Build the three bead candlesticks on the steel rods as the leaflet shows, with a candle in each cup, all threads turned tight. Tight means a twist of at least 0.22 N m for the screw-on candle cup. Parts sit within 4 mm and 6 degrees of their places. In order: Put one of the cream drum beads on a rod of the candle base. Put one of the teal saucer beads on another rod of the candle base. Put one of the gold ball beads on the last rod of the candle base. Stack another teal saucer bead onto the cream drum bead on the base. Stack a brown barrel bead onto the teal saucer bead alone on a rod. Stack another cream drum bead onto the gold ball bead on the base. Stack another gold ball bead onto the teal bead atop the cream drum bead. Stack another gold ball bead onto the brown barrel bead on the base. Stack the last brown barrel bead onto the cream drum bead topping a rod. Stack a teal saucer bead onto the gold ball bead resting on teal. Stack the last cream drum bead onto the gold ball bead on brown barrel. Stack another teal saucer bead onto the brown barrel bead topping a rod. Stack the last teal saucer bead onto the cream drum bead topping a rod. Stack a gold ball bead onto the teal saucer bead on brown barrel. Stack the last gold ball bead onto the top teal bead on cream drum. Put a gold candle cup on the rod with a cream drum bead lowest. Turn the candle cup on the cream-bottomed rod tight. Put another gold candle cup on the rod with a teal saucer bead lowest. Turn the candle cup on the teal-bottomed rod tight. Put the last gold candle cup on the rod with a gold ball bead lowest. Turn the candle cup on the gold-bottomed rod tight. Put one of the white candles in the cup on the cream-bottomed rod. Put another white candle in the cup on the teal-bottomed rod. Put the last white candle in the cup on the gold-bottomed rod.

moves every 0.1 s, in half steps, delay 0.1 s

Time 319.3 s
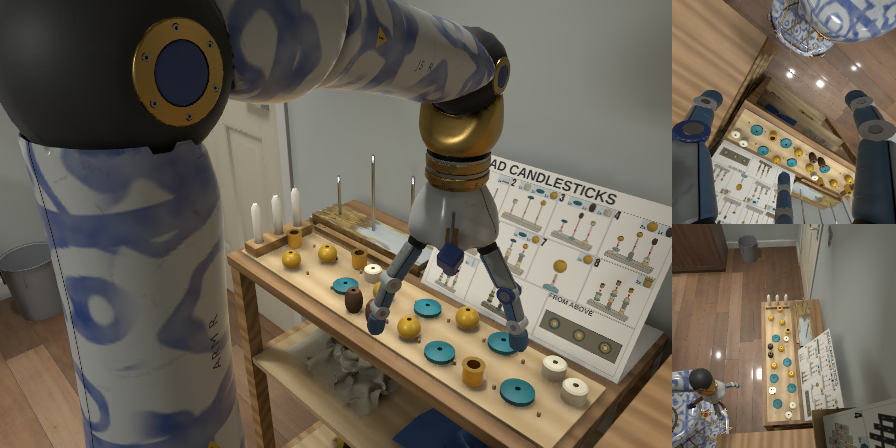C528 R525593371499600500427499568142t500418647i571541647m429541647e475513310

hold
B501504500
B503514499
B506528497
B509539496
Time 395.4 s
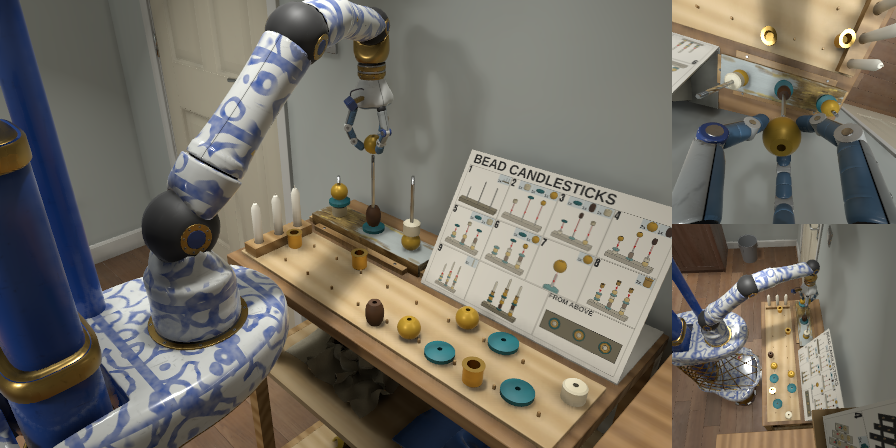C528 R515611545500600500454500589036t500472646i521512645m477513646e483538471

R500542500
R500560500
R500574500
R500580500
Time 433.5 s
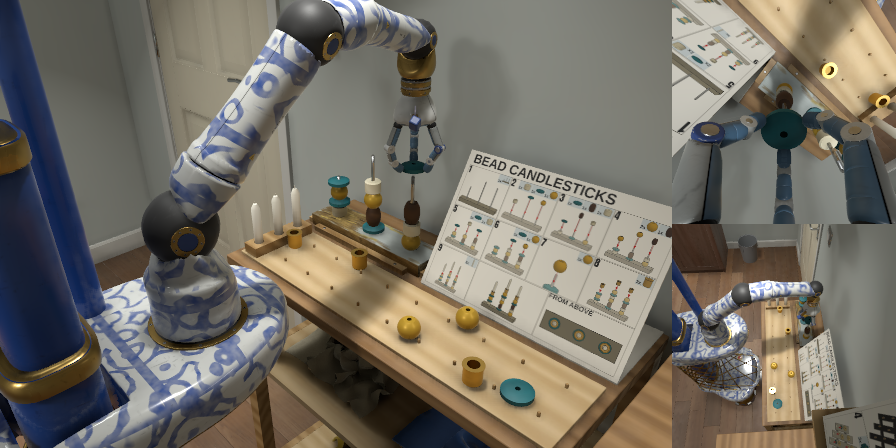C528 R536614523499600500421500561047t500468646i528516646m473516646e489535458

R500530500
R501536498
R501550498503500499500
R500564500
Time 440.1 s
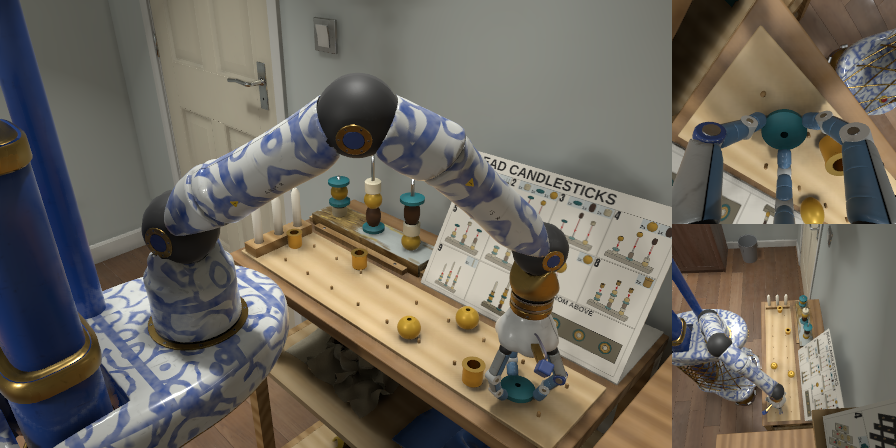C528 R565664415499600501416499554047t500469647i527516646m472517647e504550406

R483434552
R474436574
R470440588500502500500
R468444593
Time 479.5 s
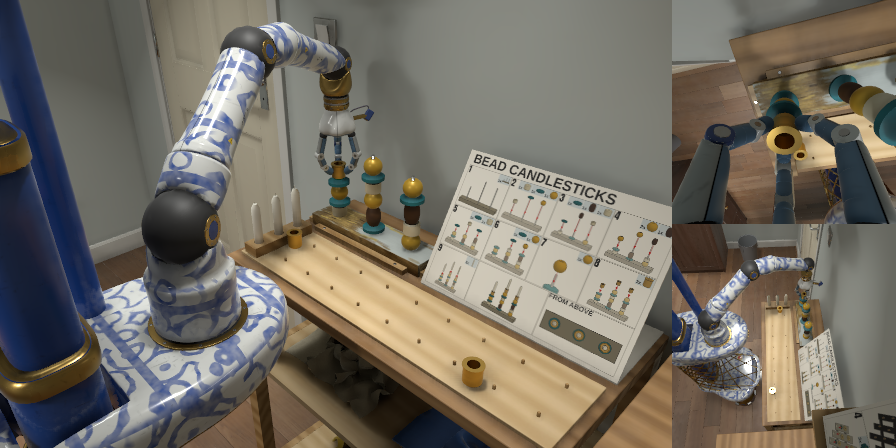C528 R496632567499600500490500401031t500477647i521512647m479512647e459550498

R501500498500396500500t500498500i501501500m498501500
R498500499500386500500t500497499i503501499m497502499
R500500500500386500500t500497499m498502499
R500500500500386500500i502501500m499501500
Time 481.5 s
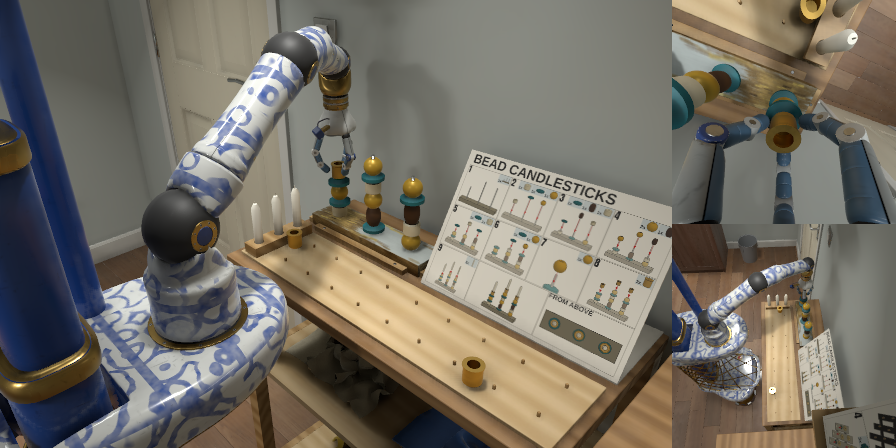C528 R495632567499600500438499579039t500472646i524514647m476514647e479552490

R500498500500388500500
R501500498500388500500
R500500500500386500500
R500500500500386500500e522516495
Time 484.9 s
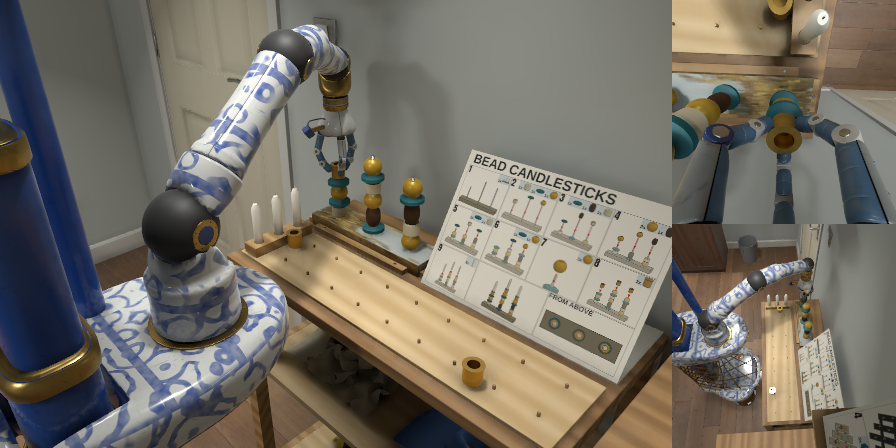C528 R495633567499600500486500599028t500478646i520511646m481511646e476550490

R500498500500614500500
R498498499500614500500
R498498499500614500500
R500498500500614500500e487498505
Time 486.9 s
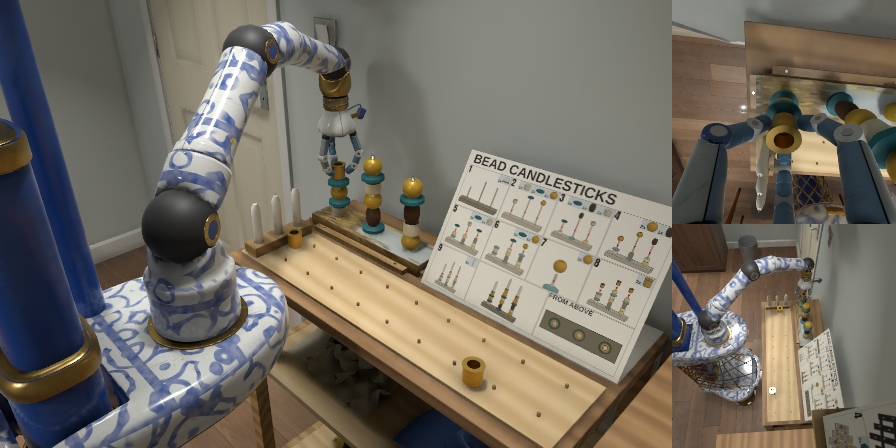C528 R496633567499600500540500408035t500475647i522513647m478513647e461549497

R500498500500386500500m498501500
R500500500500386500500t500499500i501500500
R500498500500386500500
R502498501500388500500
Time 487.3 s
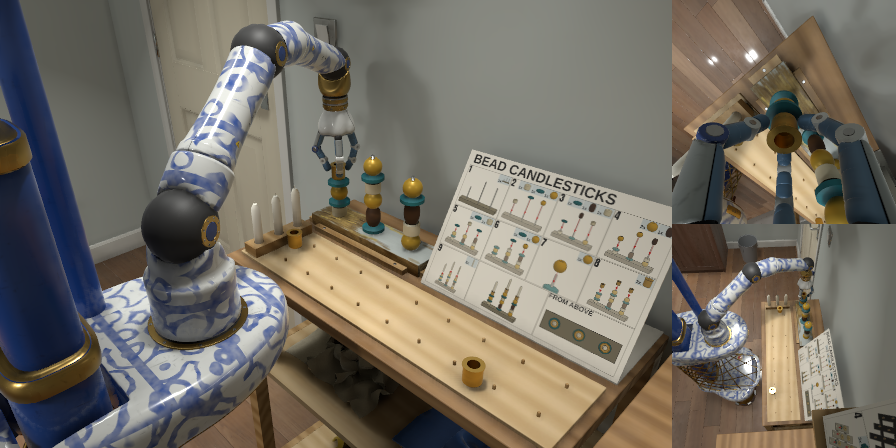C528 R495633567500600500595500467038t500473646i523514647m476514647e464548495

R500500500499386502500
R501500498499386502500e527504488
R501500498500386500500
R500498500500386500500
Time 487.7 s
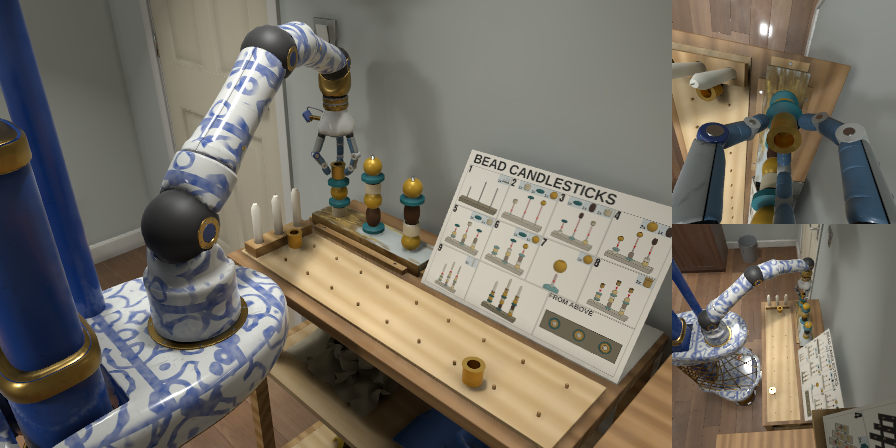C528 R496632567499600500588501547039t500472647i524514647m476514647e469549493

R499498502500386500500
R500500500500388500500
R501500498500388500500
R500500500499386502500
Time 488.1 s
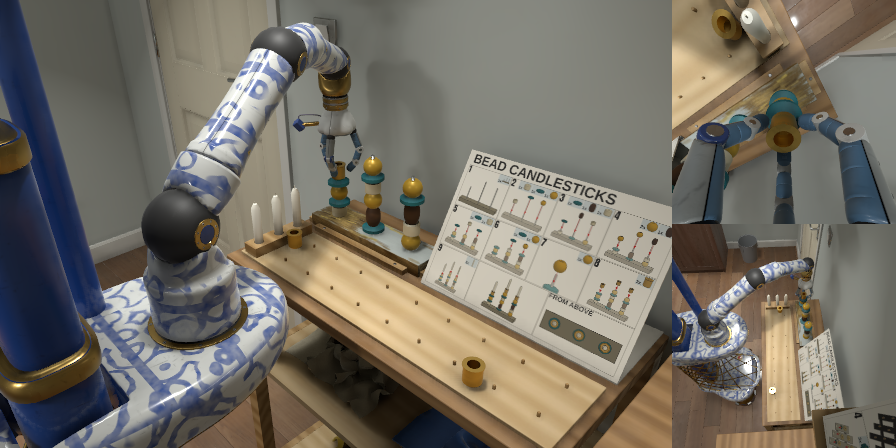C528 R496632567500600500526500597039t500472647i524514647m476514647e473549491

R500500500499386502500
R500500500500386500500
R498500499501388498500
R500500500500388500500
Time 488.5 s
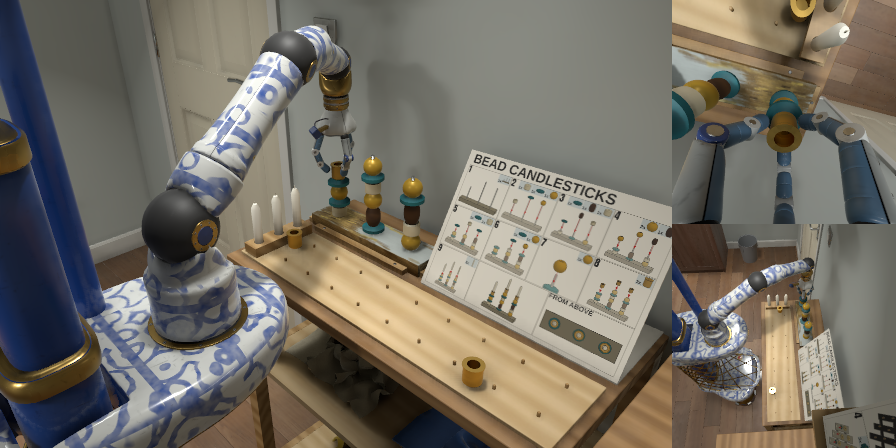C528 R495632567499600500447499585039t500472647i524514647m476514647e477551490

R500500500500386500500e525514494
R500500500500386500500
R501500498500388500500
R500500500500388500500
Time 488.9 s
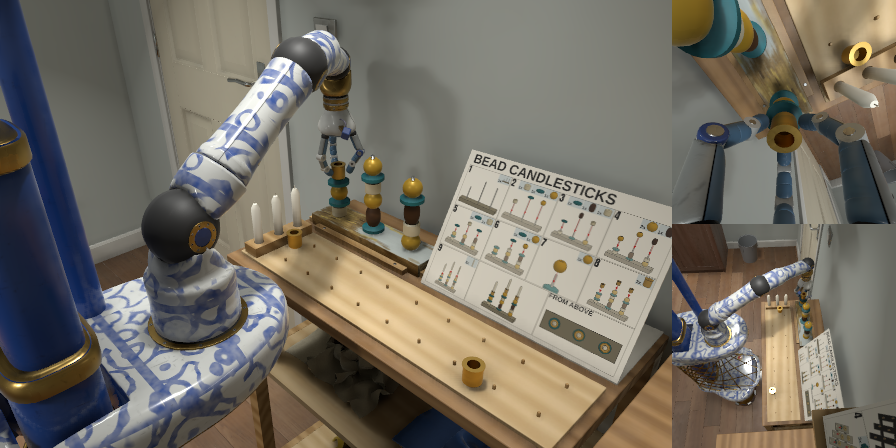C528 R495632567499600500402499518039t500472647i524514647m476514647e482553488

R500498500500386500500
R500498500500386500500
R500500500500386500500t500503500i497499500m503498500
R500500500500386500500t500505500i496498500m505497500
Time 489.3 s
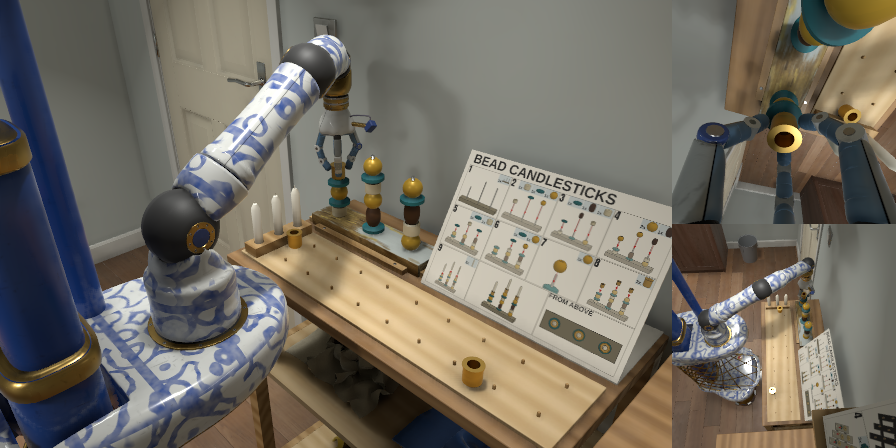C528 R495632567499600499419499441039t500472647i524514647m476514647e485556488

R501500498500394500500t500505500i496498500
R501500498500432500500t500505500i496497500m505497500
Rt500501500i499499500m501499500
R500500500t500506498i493495497m509496496
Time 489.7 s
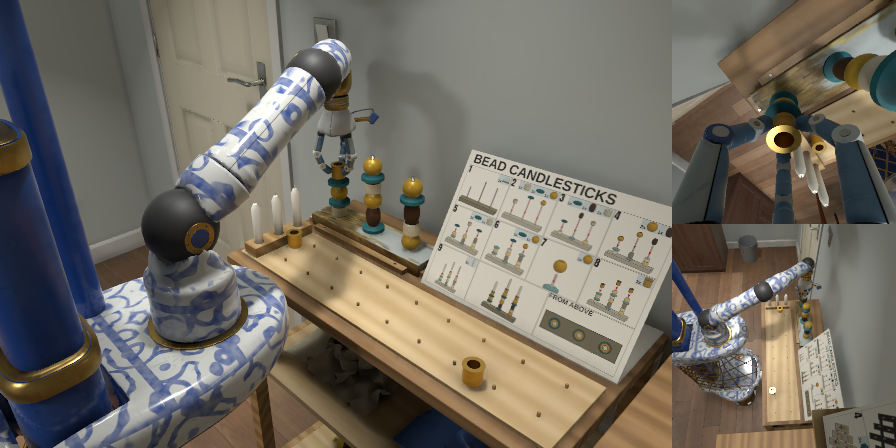C528 R495632567499600499468499405031t500477647i520512647m479511648e488558487

Rt500512495i486491493m516492492
Rt500516492i481489489m521489488
Rt500513494i484491492m517491491
R500498500500524500500t500510496i488492494m514493493
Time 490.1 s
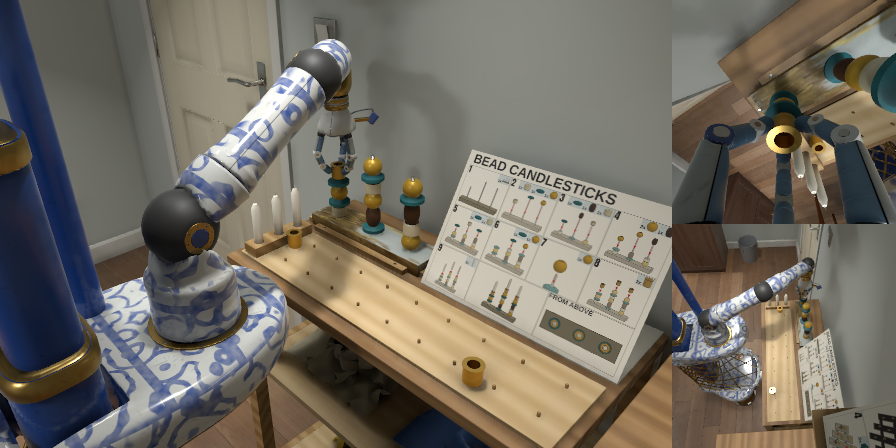C528 R495632567499600499468499405028t500478646i519511646m480511646e488558487

R500498500500568500500t500509496e495494497
R500498500501600498500
R500498500500612500500t500510495i485493493m514491493
R500498500500614500500t500512495i483492492m515489492
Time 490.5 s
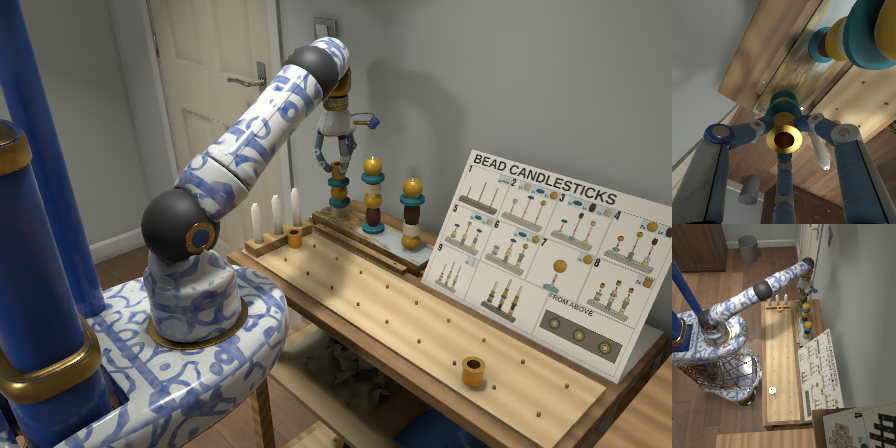C528 R495632567499600500419499441029t500478646i520510646m481512646e486556488

R501498498500614500500t500514494i481492491m517488491
R500498500500614500500i481491490m518488490
R500498500500614500500
R500498500500614500500
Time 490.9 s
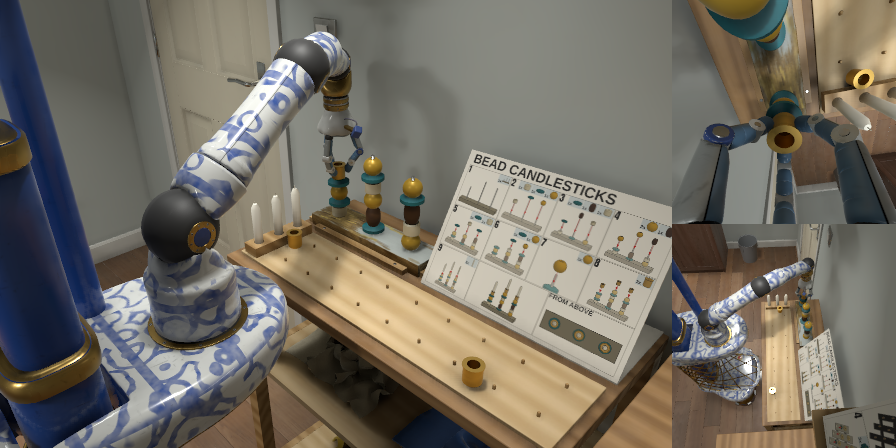C528 R495633567499600500402499520028t500478646i520511646m481511646e482553489

R500498500500614500500
R500498500500614500500
R500498500500614500500e487494505
R500498500500614500500
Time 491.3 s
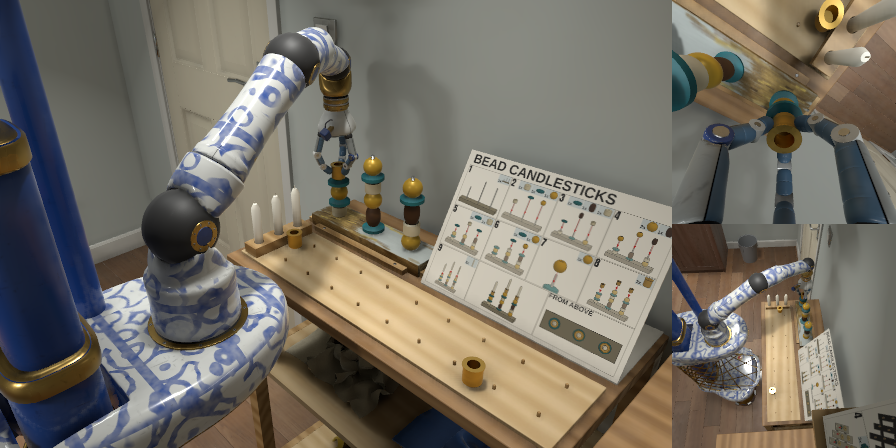C528 R495633567499600500448500585028t500478646i520510646m481511646e478551490

R500498500500614500500
R500500500500612500500
R500498500500614500500
R500498500500614500500
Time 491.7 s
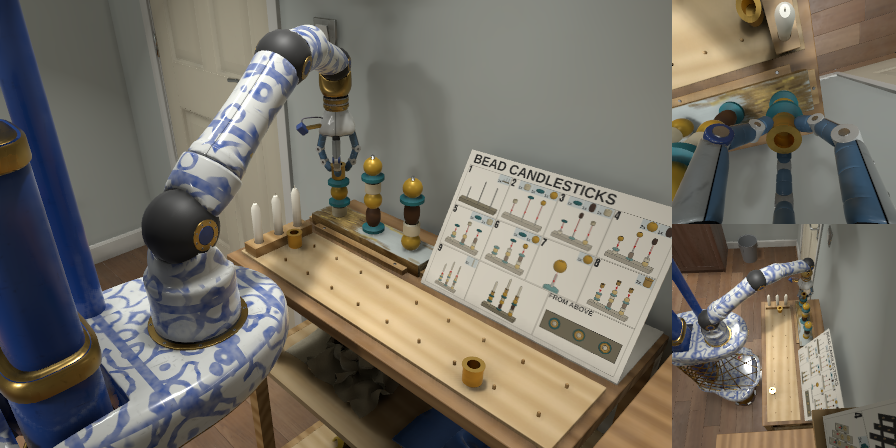C528 R495633567499600500516500599028t500478646i520510646m481511646e475550491

R500498500500614500500i480492490m517488490
R500498500500614500500
R500498500500614500500
R500498500501614498500
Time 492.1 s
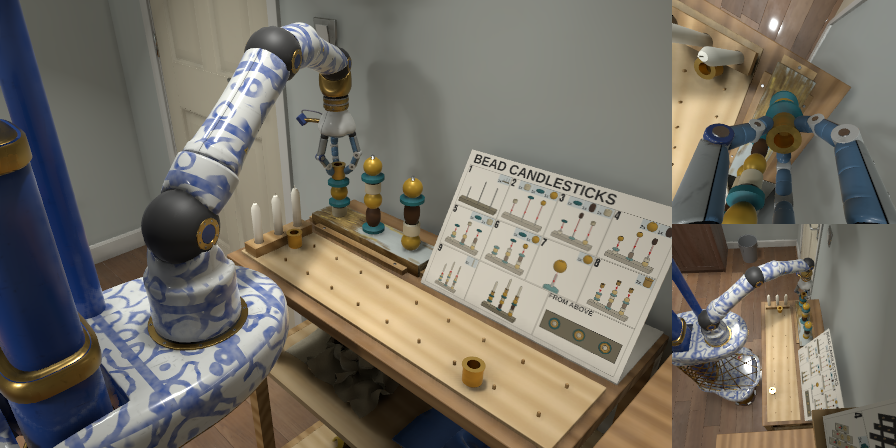C528 R495633567499600500589501546028t500478646i519511646m481511646e470549493

R500498500501614498500
R500498500500614500500
R500498500500614500500
R500498500500614500500
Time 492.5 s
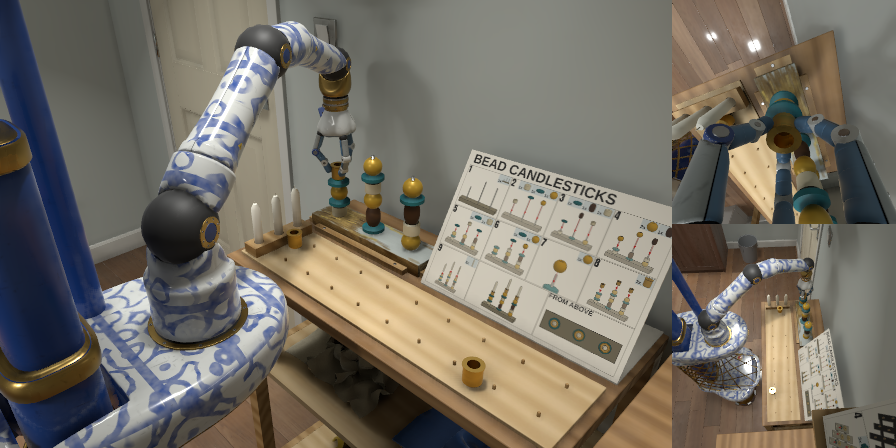C528 R496633567499600500594501466028t500478646i519511646m480511646e465549495

R500498500500614500500
R500498500500614500500
R500498500500612500500
R500498500500612500500t500507497i490495496m509494496
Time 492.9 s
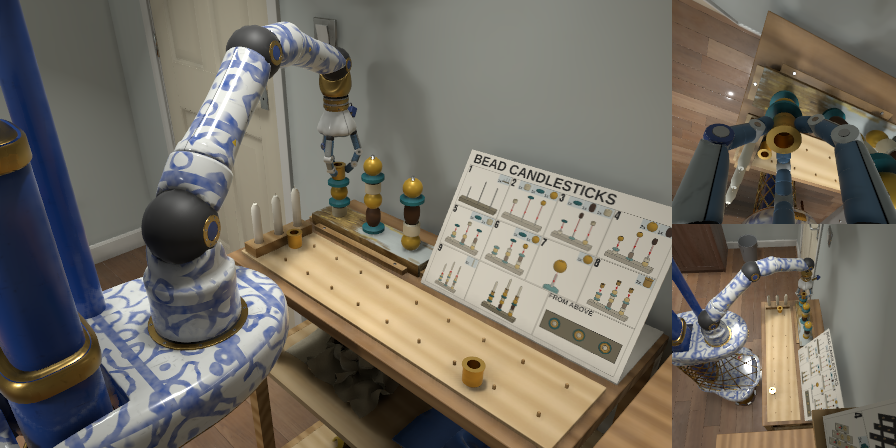C528 R496633567499600500540500408028t500478646i519511646m480511646e461549497

R500498500498614499500t500499500i500499500m500499500
R500498500498566499500i501500500m499500500
R500500500501478498500t500498500i501501500m499500500
R501500498501412498500t500498500i501501500m499501500e521492488
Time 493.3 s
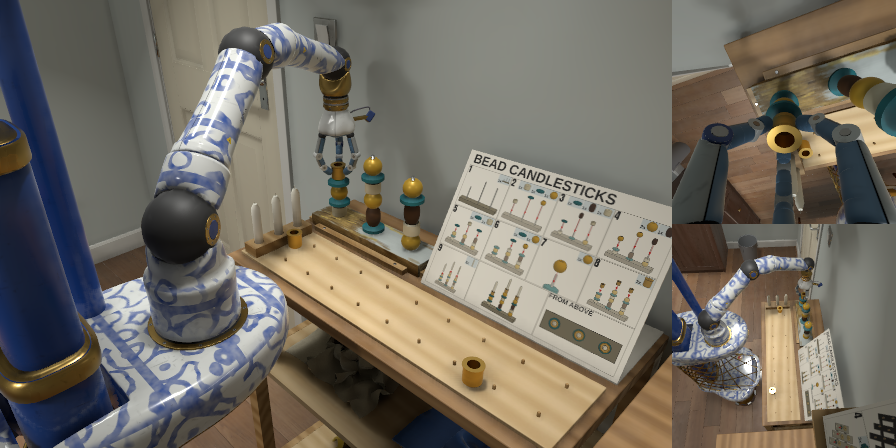C528 R496633567499600500493499400032t500477646i521512647m479512647e459550498

R500500500500390500500t500497500i502501500m499501500
R502500501500388500500i502501499m498502499
R500500500500388500500
R500500500500386500500m499500500
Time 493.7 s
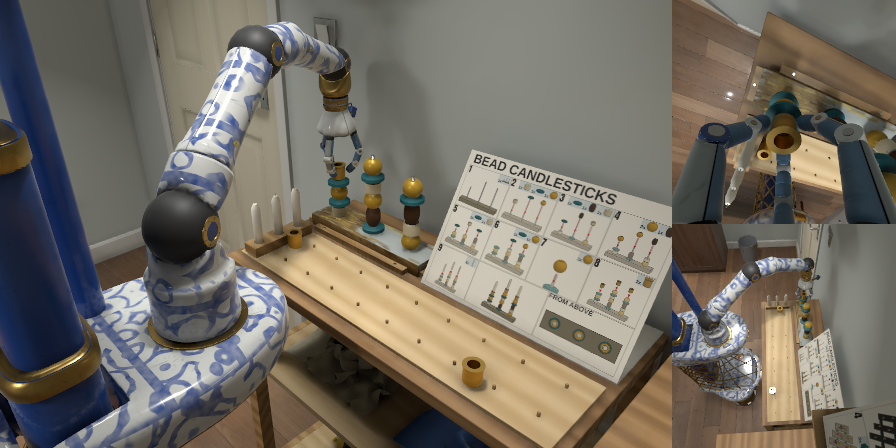C528 R496633567500600500573500431037t500473646i523513646m477513646e464549495

R501500498500388500500m499500500
R501500498500388500500t500499500m500501500
R500498500500388500500i501500501m500501500
R500498500499388502500
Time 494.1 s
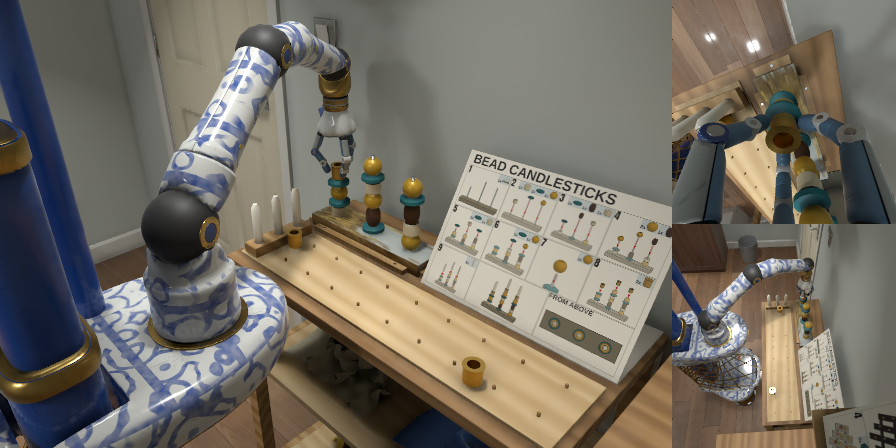C528 R496633567500600500600500496038t500473646i523514646m476513646e467549494

R500500500499388502500
R500500500500388500500
R500500500500388500500
R500500500500388500500
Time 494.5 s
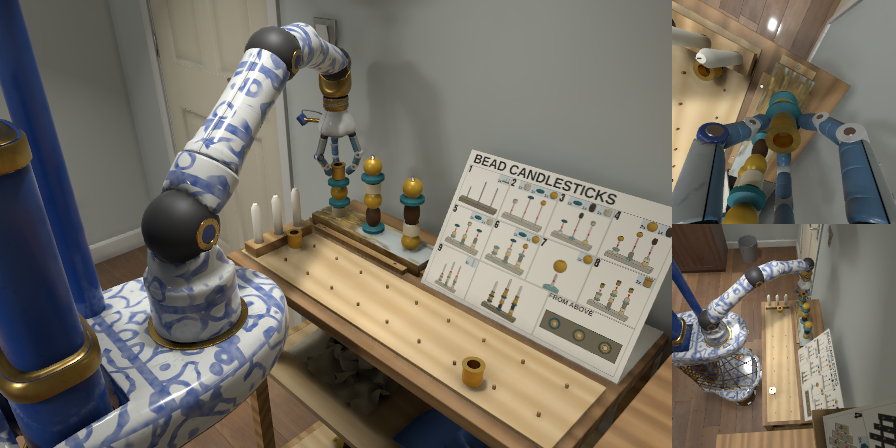C528 R496633567499600500572501569039t500472646i524514647m476514646e471549492

R500500500500388500500
R500500500500388500500
R501500498500388500500
R500498500500388500500
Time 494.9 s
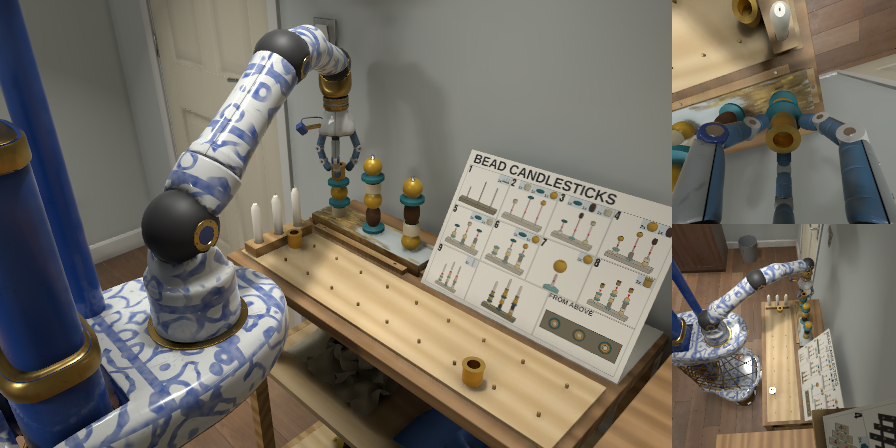C528 R495633567499600500489500599039t500472646i524514647m476514646e476551491

R500498500500388500500
R500500500500388500500
R500500500500388500500e524510491
R501500498501388498500
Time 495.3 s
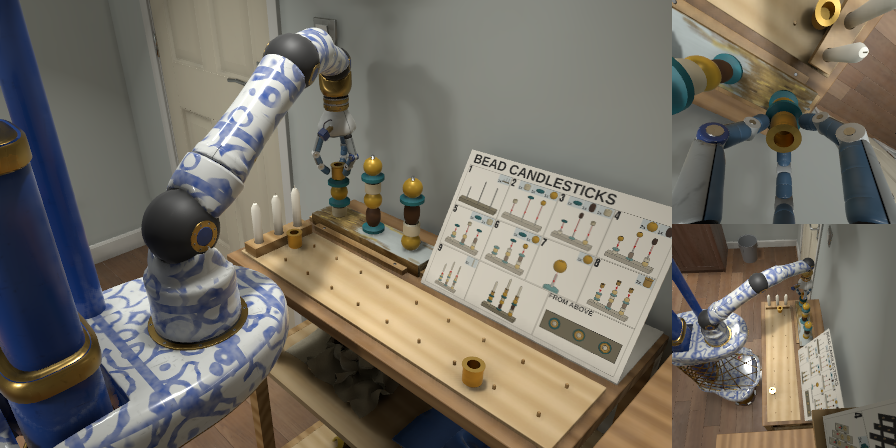C528 R495633567499600500420499561039t500472646i524514647m476514646e480552489

R500500500501388498500
R500500500500388500500
R500500500500388500500
R501500498500388500500
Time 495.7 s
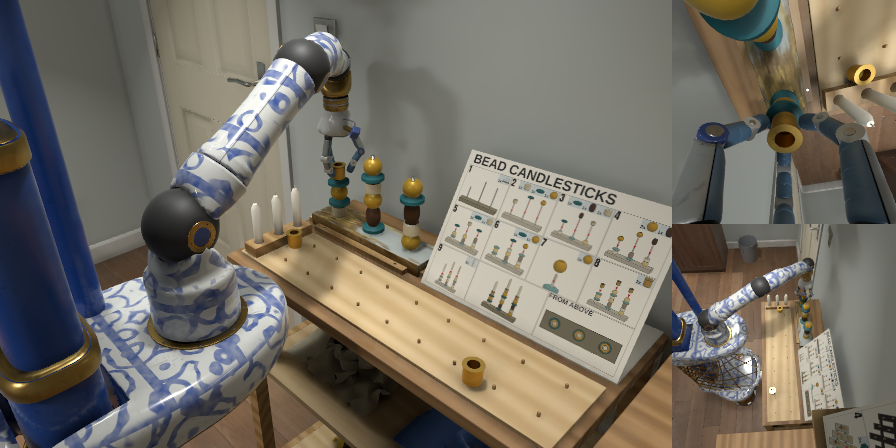C528 R496633567499600500401499484039t500472646i524514647m476514646e484554488

R498500499500388500500
R500498500500388500500t500504500i495498500m504498500
R500498500500388500500
R500500500500412500500t500504500i495497500m504498500e515516496
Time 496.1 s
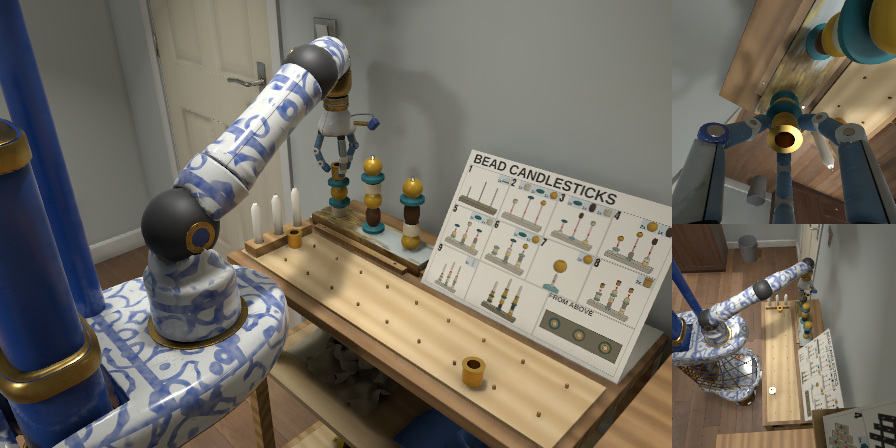C528 R496632567499600500436499423036t500474646i522513647m478513646e486556487

R500500500501456498500t500504500i496497500m504498500
Rt500501500i499498499m501500500
R500500500500498500500t500505498i492494496m508496497
Rt500510495i486490492m514493493
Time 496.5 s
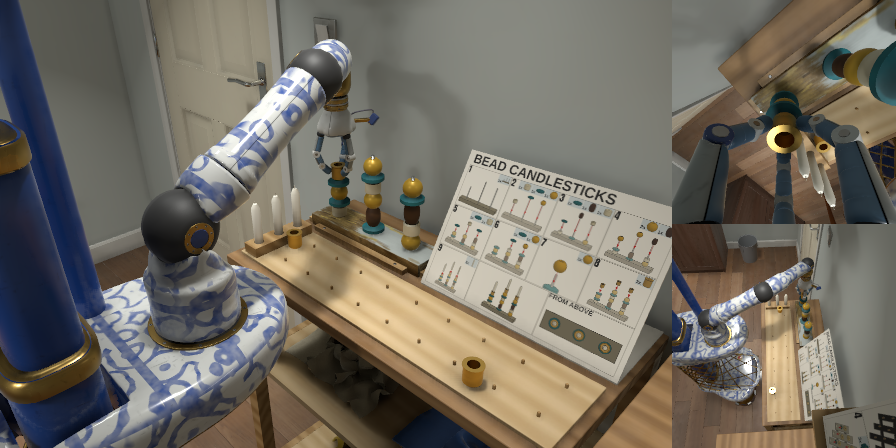C528 R495632567500600500461500408032t500476647i520513647m479512647e488558487

Rm514493493
Rt500509496
R500498500500522500500
R500498500500560500500
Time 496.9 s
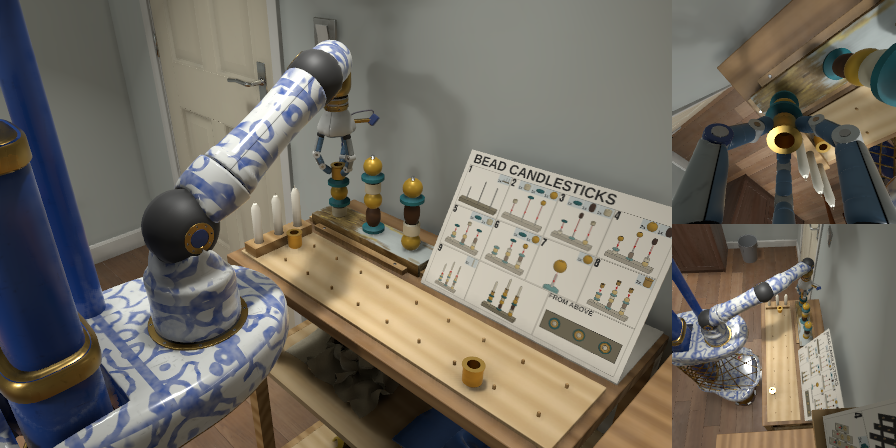C528 R495633567499600500460499408029t500478646i520512646m480511646e488558487

R500498500500586500500i486492494
R502498501500596500500t500510496i485492493m513492494
R500498500500598500500t500511496i483492492m514491493
R500498500500598500500t500512495i480490491m516489492
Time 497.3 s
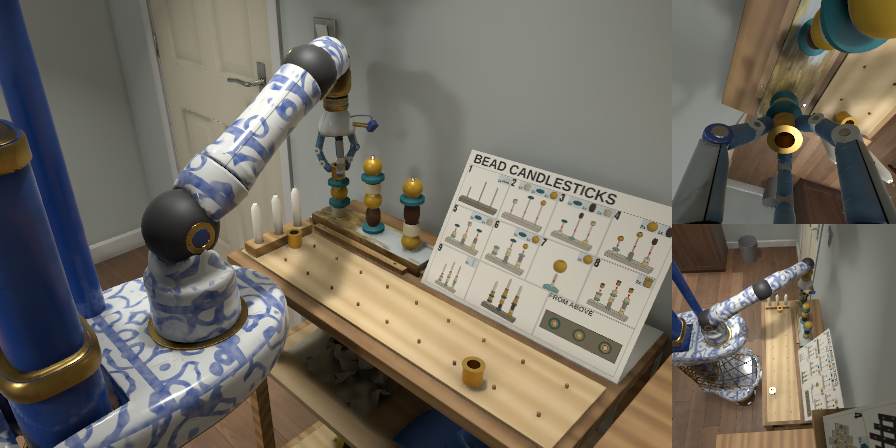C528 R495633567499600500415499447029t500478646i520511646m481512646e486556488

R500498500500598500500t500513494i480490489m517489491
R500500500500596500500i480490490
R500500500500596500500
R500498500500598500500
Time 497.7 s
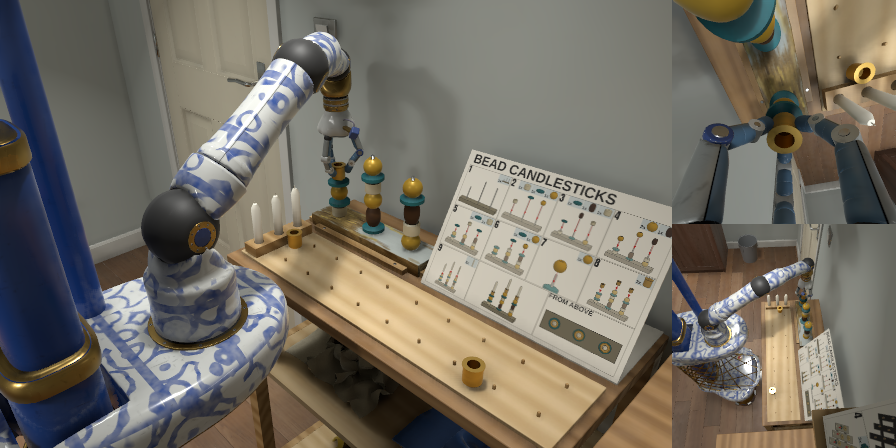C528 R495633567499600500401499515028t500478646i520511646m481512646e482554489

R500498500500598500500
R500498500500596500500e490494502
R500498500500588500500
R500498500500574500500i479492490m516489491
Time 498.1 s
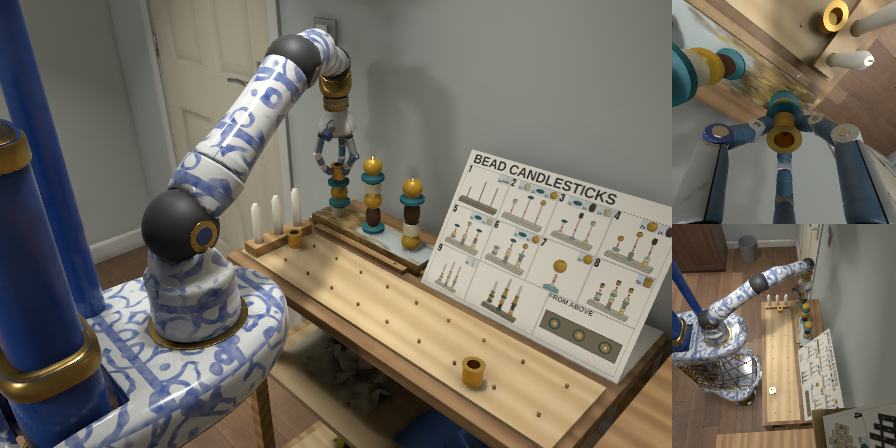C528 R496633567499600500434500575028t500478646i520511646m481511646e479552490

R500498500500564500500
R500498500500558500500t500511495i482494491m513490493
R500498500500556500500t500509497i485495494m510492495
R500500500500558500500
